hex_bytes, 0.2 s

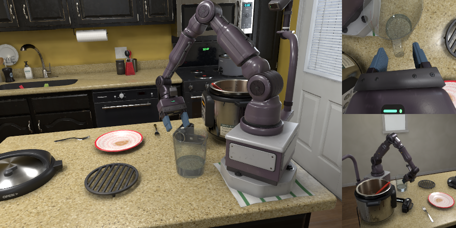R 10 362 851, 26 76 -59, -91 0 -41, 60. Camera 1420, -1 35 94, 100 4 0

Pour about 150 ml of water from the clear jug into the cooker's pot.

7688008E57FC7A98115C1
